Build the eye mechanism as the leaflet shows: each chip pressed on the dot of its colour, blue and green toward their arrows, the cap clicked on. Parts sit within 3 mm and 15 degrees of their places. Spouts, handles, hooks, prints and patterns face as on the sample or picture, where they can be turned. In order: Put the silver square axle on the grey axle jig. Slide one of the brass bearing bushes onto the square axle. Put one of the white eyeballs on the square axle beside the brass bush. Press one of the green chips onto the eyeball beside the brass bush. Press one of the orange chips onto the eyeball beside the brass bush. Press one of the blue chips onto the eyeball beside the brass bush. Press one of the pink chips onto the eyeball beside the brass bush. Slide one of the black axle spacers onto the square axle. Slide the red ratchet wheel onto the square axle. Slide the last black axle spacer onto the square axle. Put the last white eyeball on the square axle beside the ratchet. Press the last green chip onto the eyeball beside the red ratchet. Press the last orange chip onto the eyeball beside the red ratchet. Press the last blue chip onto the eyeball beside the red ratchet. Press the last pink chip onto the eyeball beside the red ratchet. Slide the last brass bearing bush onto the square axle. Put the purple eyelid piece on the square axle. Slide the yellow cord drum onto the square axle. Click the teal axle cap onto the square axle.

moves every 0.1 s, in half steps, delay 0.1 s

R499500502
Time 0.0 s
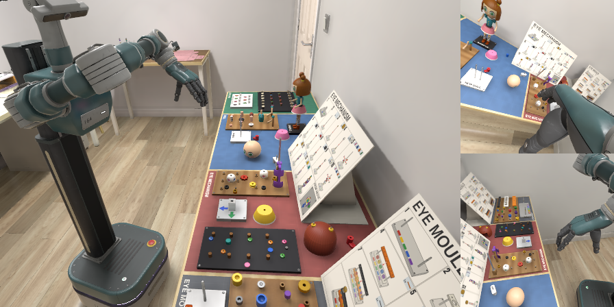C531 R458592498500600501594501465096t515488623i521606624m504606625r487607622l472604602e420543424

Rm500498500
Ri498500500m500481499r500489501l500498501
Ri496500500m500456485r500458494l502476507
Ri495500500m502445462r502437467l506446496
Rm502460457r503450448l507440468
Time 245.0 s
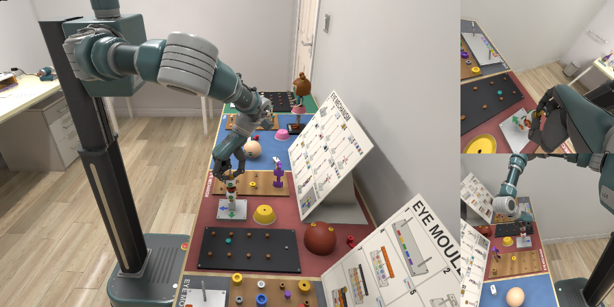C531 R494624418506599484409500459007t518531606i518561608m507545562r490543556l478542551e477532383

Rt500496500i499505500m500499504r500498503l501499503
R498500503t499500500i500502500m500498507r500499503l500499503
R494498515t499499500i499503500m500499508r500498506l501498506
R488494529t500499500m500500506r500499504l500499503
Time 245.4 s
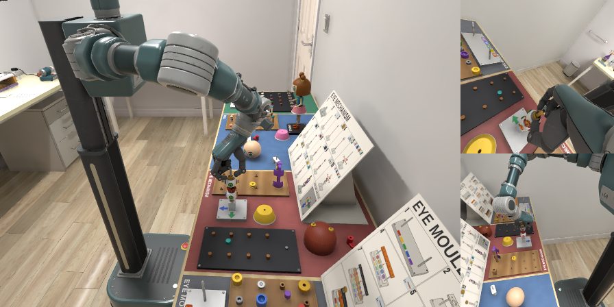C531 R494624419507599484409500460010t517529607i518565608m507543569r490542560l478540554e478533383

R493490552499504502500m500500505
R508488573498508503500r500500502l500500502
R535490584498512503500r500500502e541510568
R559492582499514504500r500500502e543514580
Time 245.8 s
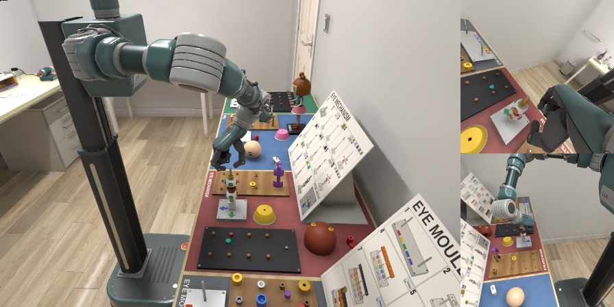C531 R497622435503598483406497465013t517527607i517566608m507543574r490541564l478539558e484534393

R578496569501518506500r500500502l501500502e537520578
R588500553501522506500e530528573
R595506536502526504500
R598510526505528504500r500499501
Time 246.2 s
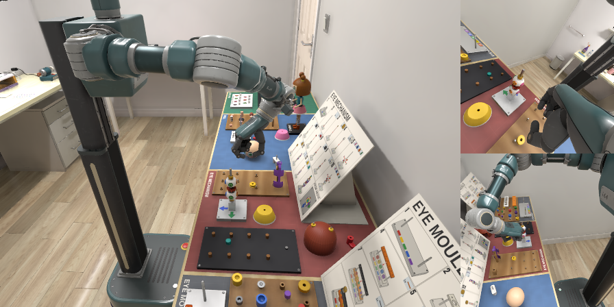C531 R513622444497599483402493479013t517527607i517566608m507543574r490541565l479539559e490540409

R591514516505530504500
R577518510506528502500e511548578
R562520507504526501500
R544516505504524501500
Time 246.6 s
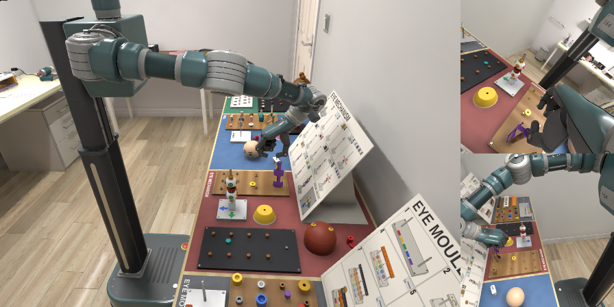C531 R531626448490599490400490501013t517527607i517566608m507543574r490540566l479539559e493550425

R520514503503518500500
R507506500501510498500
hold
hold
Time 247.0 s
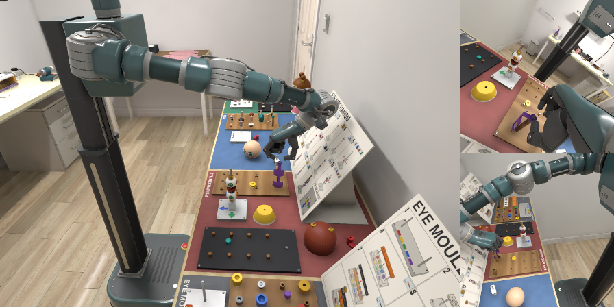C531 R534628448489599492401490508013t517527607i517566608m507543574r490540566l479539559e492554430

hold
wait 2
R493498500
hold
hold
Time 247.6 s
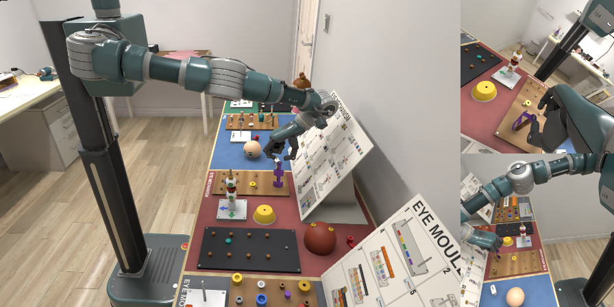C531 R533628447489599491401490508013t517527607i517566608m507543574r490540566l479539559e492554429

hold
R498506503
R496514502
R496518502
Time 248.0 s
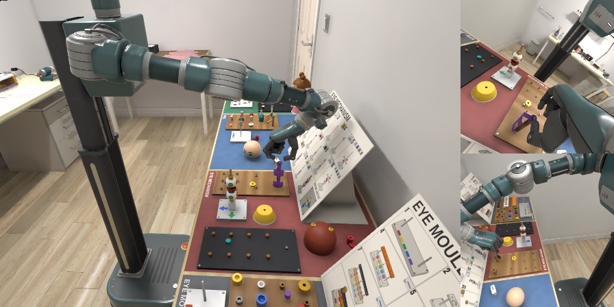C531 R533629448490599491401490508013t517527607i517566608m507543574r490540566l479539559e492555431

R494518501501500498500
R494514501
R494510501
R496504502
